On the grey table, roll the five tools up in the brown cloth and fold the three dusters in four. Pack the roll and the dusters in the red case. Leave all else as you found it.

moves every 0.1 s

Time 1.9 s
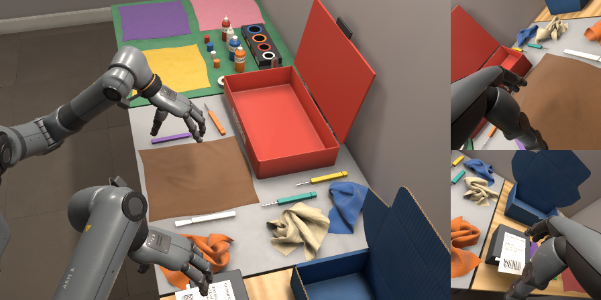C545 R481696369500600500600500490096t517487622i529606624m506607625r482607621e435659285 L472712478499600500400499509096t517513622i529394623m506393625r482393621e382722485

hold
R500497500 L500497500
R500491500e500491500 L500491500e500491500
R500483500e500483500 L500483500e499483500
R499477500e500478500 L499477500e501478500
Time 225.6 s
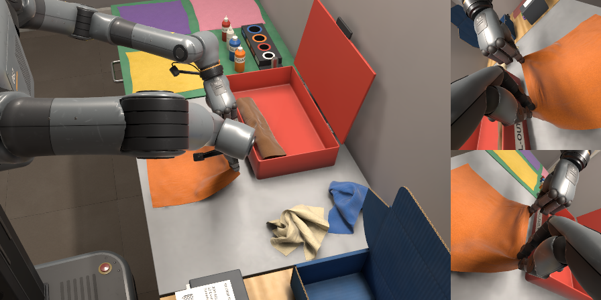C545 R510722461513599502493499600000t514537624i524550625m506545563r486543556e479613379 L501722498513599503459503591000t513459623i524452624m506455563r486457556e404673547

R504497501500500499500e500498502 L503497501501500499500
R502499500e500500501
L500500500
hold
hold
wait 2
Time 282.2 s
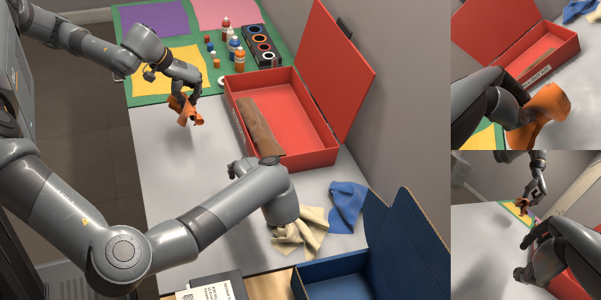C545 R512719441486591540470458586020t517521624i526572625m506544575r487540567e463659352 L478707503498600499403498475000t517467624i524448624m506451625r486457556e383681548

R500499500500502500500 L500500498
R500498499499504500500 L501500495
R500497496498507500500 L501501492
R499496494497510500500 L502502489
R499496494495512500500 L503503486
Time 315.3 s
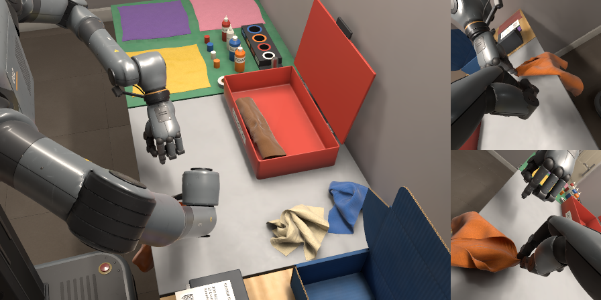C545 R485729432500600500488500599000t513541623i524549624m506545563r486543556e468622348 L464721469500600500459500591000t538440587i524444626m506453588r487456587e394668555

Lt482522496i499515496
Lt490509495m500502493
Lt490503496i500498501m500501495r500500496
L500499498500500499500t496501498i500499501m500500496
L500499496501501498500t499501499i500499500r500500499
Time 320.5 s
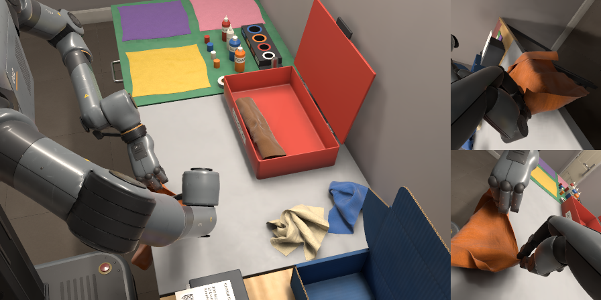C545 R485729432500600500488500599000t513541623i524549624m506545563r486543556e468622348 L460735455536593509475500597000t524457581i523453624m506456575r487460567e390680547

L496500514
L496500512
L496500510
L497500508
L498500505
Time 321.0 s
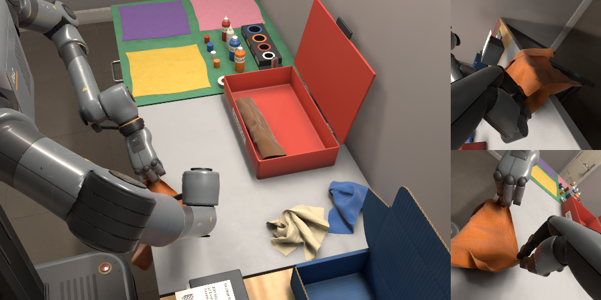C545 R485729432500600500488500599000t513541623i524549624m506545563r486543556e468622348 L458735461536593509475500597000t524457581i523453624m506456575r487460567e386676551

hold
hold
hold
hold
hold
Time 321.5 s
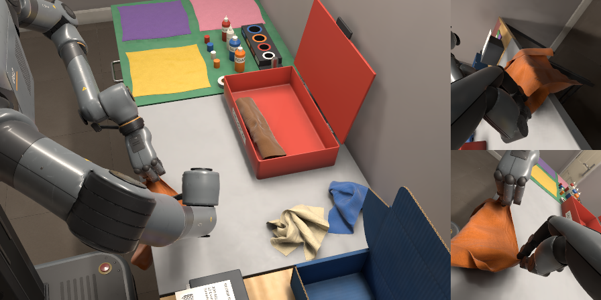C545 R485729432500600500488500599000t513541623i524549624m506545563r486543556e468622348 L458735461536593509475500597000t524457581i523453624m506456575r487460567e386676552

hold
hold
hold
L500500501
L501500503
L502500506
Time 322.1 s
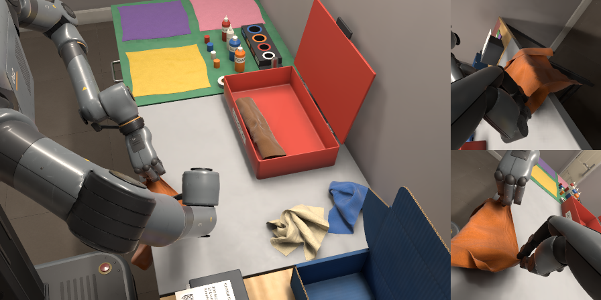C545 R485729432500600500488500599000t513541623i524549624m506545563r486543556e468622348 L458735462536593509475500597000t524457581i523453624m506456575r487460567e386675552

L502500509
L503500511
L503500512
L502500513
L502499513
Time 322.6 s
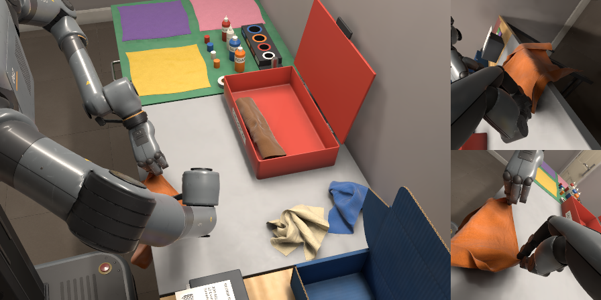C545 R485729432500600500488500599000t513541623i524549624m506545563r486543556e468622348 L459735468536593509475500597000t524457581i523453624m506456575r487460567e385671555

L502500513
L502500513
L502500513
L502500513
L501500513
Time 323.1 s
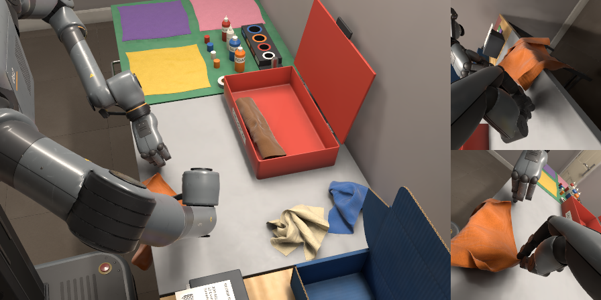C545 R485729432500600500488500599000t513541623i524549624m506545563r486543556e468622348 L460735475536593509475500597000t524457581i523453624m506456575r487460567e383666559

L500500512
L500500512
L501500510
L500500507
L500501504
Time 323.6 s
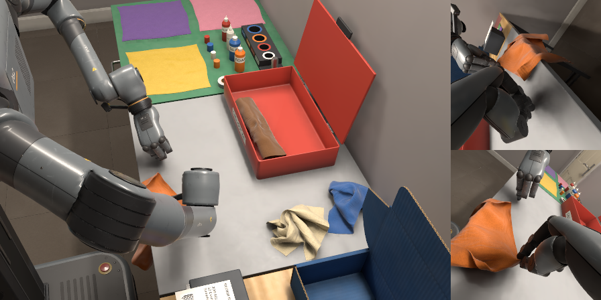C545 R485729432500600500488500599000t513541623i524549624m506545563r486543556e468622348 L460735481536593509475500597000t524457581i523453624m506456575r487460567e382661561

L500500502
hold
hold
hold
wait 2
L499496498
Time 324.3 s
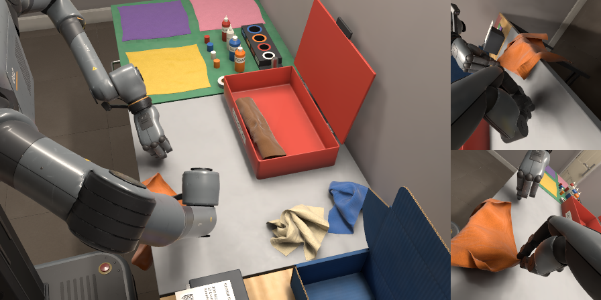C545 R485729432500600500488500599000t513541623i524549624m506545563r486543556e468622348 L460735481536593509475500597000t524457581i523453624m506456575r487460567e382661561

L499491496
L499484493500498501500
L498480489499496503500
L498482488497492505500
L498486488497488508500
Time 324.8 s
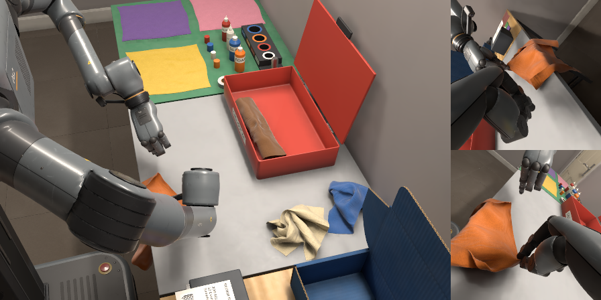C545 R485729432500600500488500599000t513541623i524549624m506545563r486543556e468622348 L459727476529595510466501594000t524457581i523453624m506456575r487460567e383661561

L498490489496487509500
L499492490496487508500
L499494492497488508500
L499497493497489507500e505507496
L500499495498492505500
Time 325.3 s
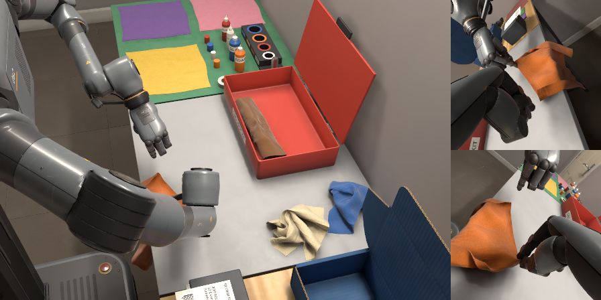C545 R485729432500600500488500599000t513541623i524549624m506545563r486543556e468622348 L458723471513599508445500584000t524457581i523453624m506456575r487460567e385666558

L500499498499496503500
hold
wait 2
Lt500499502i501496502
Lt499501517i502483504
Lt496518537i503463505
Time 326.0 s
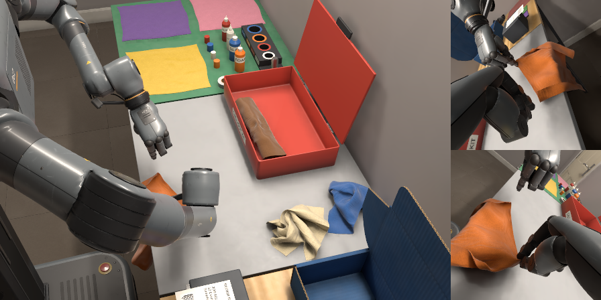C545 R485729432500600500488500599000t513541623i524549624m506545563r486543556e468622348 L458723471511599508444500583000t523456586i524448625m506456575r487460567e386667558

Lt494542539i504453501
Lt495552522i504458496
Lt497538504
Lt499517498i501487496
Lt500506499i501493498
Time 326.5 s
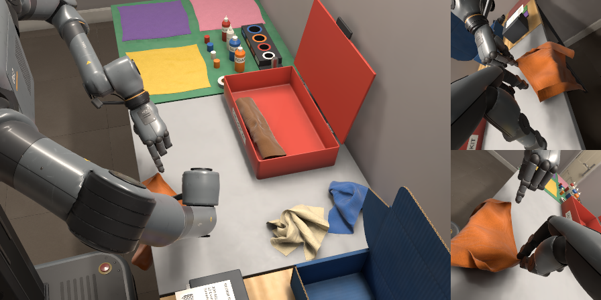C545 R485729432500600500488500599000t513541623i524549624m506545563r486543556e468622348 L458723471511599508444500583065t517510622i528400625m506456575r487460567e386667558

hold
Lt500502500
hold
L500500499t500497501i500504501
L500500498500499500500t500491502i499510501
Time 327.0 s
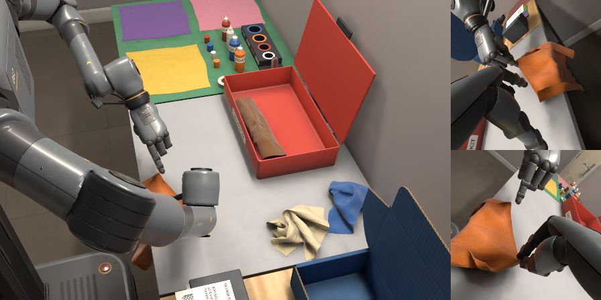C545 R485729432500600500488500599000t513541623i524549624m506545563r486543556e468622348 L458723471511599508444500583067t517511623i529398625m506456575r487460567e386667558

L500500497t500487502i499511501
L500500495499498501500t500489501i499512500
L499500493498497502500t500490500i499511500
L499500493499497502500t500491500i499511500
L500501492499497502500t500491500i499511500
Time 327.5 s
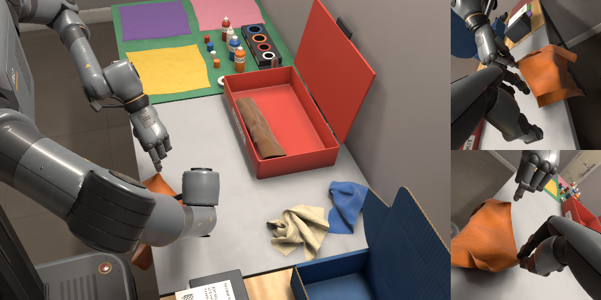C545 R485729432500600500488500599000t513541623i524549624m506545563r486543556e468622348 L458723468508599507440500580040t517493624i527417625m506456575r487460567e386670556

L500501492498497502500t500491500i499511500
L500501493498497503500t500492500i500505500
L500501494499497502500t500493500i500504500
L500501494499497502500t500504499
L500501495499497502500t500500499i500507499m500500499r500500499
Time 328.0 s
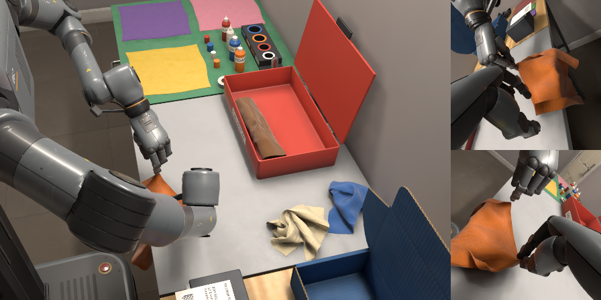C545 R485729432500600500488500599000t513541623i524549624m506545563r486543556e468622348 L458724464503600504435499576029t517486624i526427625m506456575r487460567e388673553

L500501496498496502500t500498500i500501500m500501500r500499500
L500501497498496502500t500495500m500501500r500500501
L500502498499497502500t500499500i500499500m500500501r500500501
L500503499499497502500t499497500i500499500
L500504499499498502500
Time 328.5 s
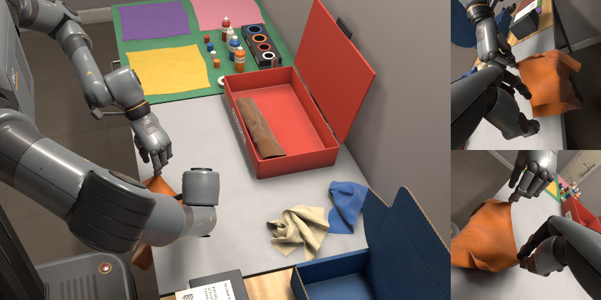C545 R485729432500600500488500599000t513541623i524549624m506545563r486543556e468622348 L458725462499600501430499572024t517482624i526428625m506456575r487460567e388676551

L500507500499499501500
L500508500t500499500
L500506500
L500503500
hold
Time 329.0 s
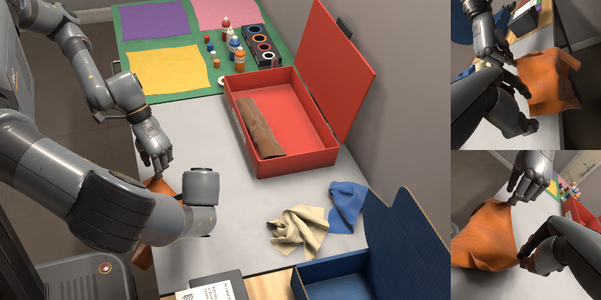C545 R485729432500600500488500599000t513541623i524549624m506545563r486543556e468622348 L458728462499600501430499572023t516481624i526427625m506456575r487460567e387677551

hold
L500502500
L500504500
L500507500
L500509500
L500510500
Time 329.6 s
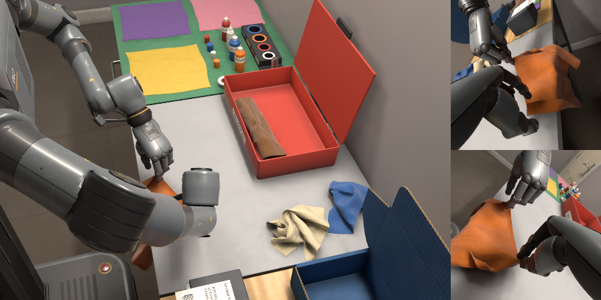C545 R485729432500600500488500599000t513541623i524549624m506545563r486543556e468622348 L458731462499600501430499572023t516481624i526427625m506456575r487460567e387678550

L500510500
L499508500
L499505500
L500502500
hold
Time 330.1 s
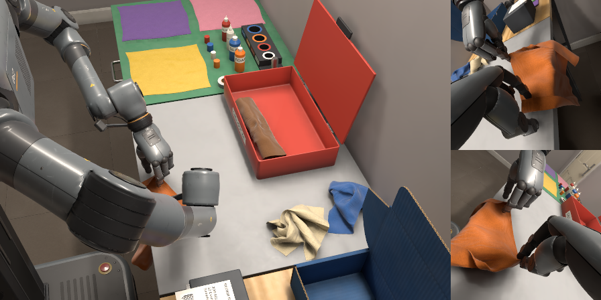C545 R485729432500600500488500599000t513541623i524549624m506545563r486543556e468622348 L458735462499600501430499572023t516481624i526427625m506456575r487460567e386679549

hold
Lt500495500i499505500
hold
Lt500495500i499506500
Lt500495500i499506500
Lt500495500i499506500
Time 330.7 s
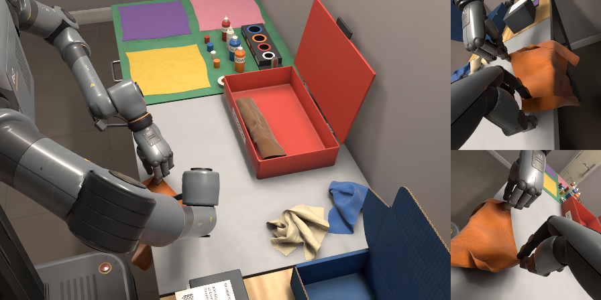C545 R485729432500600500488500599000t513541623i524549624m506545563r486543556e468622348 L458735462499600501430499572012t516474624i525435625m506456575r487460567e386679549

Lt500495500i499506500
Lt500495500i499506500
Lt500495500i499506500
Lt500495500i499506500
Lt500495500i499507500
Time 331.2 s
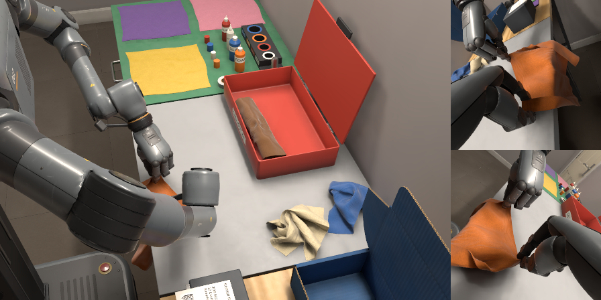C545 R485729432500600500488500599000t513541623i524549624m506545563r486543556e468622348 L458735462499600501430499572000t517466624i524444626m506456575r487460567e386679549

Lt500495500i499507499
Lt500495500i499507498
Lt500494500i499506498
Lt500494500
Lt501492499
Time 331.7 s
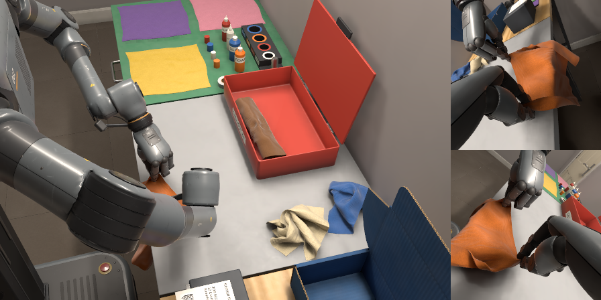C545 R485729432500600500488500599000t513541623i524549624m506545563r486543556e468622348 L458735462499600501430499572000t516462625i524449625m506456575r487460567e386679549

Lt501494498i500503499m500500499
Lt501490497i499508497m500500498r500500498
Lt502486495i499512495m500500497r500500497
Li499512495m500500497r500500497
Lm500500497r500500497
Lm500500497r500500497
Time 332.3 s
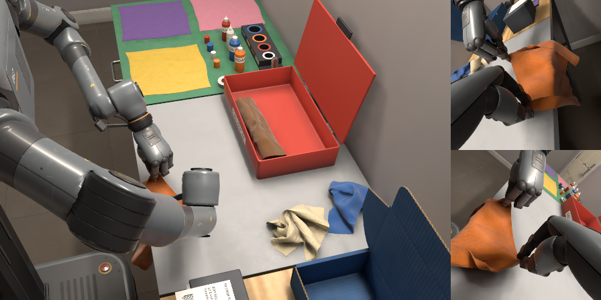C545 R485729432500600500488500599000t513541623i524549624m506545563r486543556e468622348 L458735462499600501430499572000t516460624i524449625m506456571r487460563e386679549

Lm500500497r500500497
Lm500500497r500500497
Lm500500497r500500497
Lm500500497
Lm500500497r500499498
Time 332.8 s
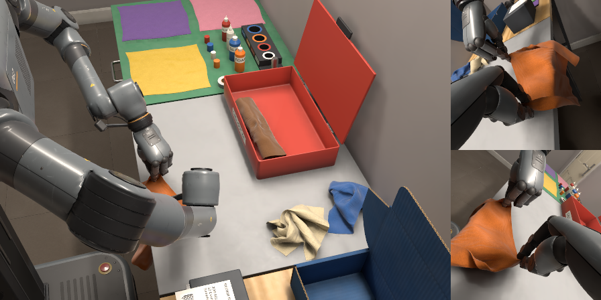C545 R485729432500600500488500599000t513541623i524549624m506545563r486543556e468622348 L458735462499600501430499572000t516460624i524449625m506456566r487460559e386679549

Lm500500497
Lm500499498r500499499
Lr500499499
Lr500499499
Lr500499499
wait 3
R500499500 L501499501
R500498502499499500500 L501497503
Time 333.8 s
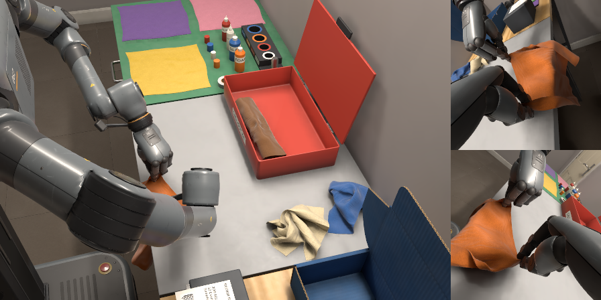C545 R485729432500600500488500599000t513541623i524549624m506545563r486543556e468622348 L458735462499600501430499572000t516460624i524449625m506455564r486457556e386679549

R501498504499498500500 L502493506500502499500
R502497506499498500500 L503491510499503499500
R503496510 L505491513499503500500
R502497513500499500500 L507491514500504500500
R502498513 L508492515500505500500
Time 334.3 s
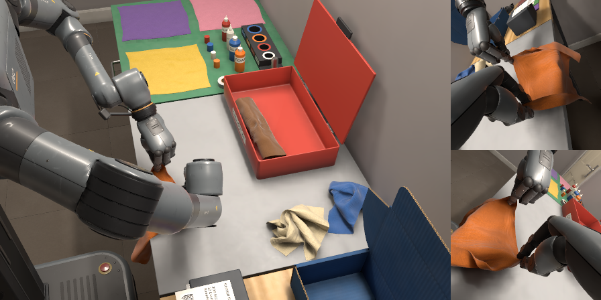C545 R486727437500600499486501599000t513541623i524549624m506545563r486543556e471620353 L460730468500600500434500575000t516460624i524449625m506455564r486457556e387672554

R502498513500501500500 L509493515500505500500
R503497512 L510494515500505500500
R504498513500501500500 L510496516500505500500
R505498514500502500500 L510496516500505500500
R504498514500502500500 L511497516500504500500
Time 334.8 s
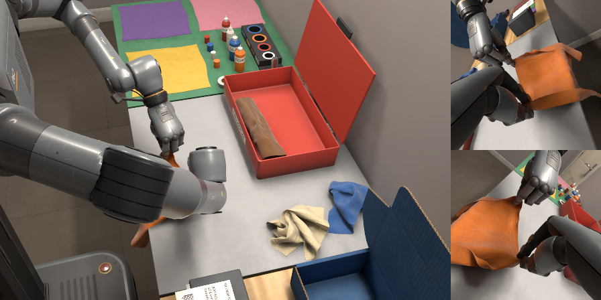C545 R488726444500600499488501599000t513541623i524549624m506545563r486543556e474620359 L466727477500600500442500581000t516460624i524449625m506455564r486457556e390663559

R504498512500502499500 L511498515500504500500
R505498511500502499500 L511498515500504501500
R506498511501502500500 L511497515500504500500
R507498510 L511498515500504500500
R507499508500501500500 L512499514500504500500
